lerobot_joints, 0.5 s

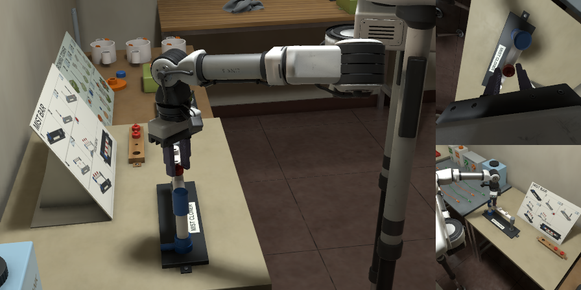R joints -99 113 90 110 68 82 -160, 580 307 183, 0 0 -100, 49 87 0, 32. Torso joints 642. Base. Camera 206 1382 803, 23 -86 -45, -97 -24 -3
{"j1.pos": -99.1, "j2.pos": 112.9, "j3.pos": 90.2, "j4.pos": 109.8, "j5.pos": 68.1, "j6.pos": 82.3, "j7.pos": -159.6, "grip.pos": 29, "t1.pos": 641.6, "forward.pos": 0.0, "left.pos": 0.0, "turn_left.pos": 0.0}

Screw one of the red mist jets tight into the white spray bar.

{"j1.pos": -99.0, "j2.pos": 113.0, "j3.pos": 90.4, "j4.pos": 109.7, "j5.pos": 68.1, "j6.pos": 82.3, "j7.pos": -162.2, "grip.pos": 19, "t1.pos": 641.3, "forward.pos": 0.1, "left.pos": 0.1, "turn_left.pos": 0.0}
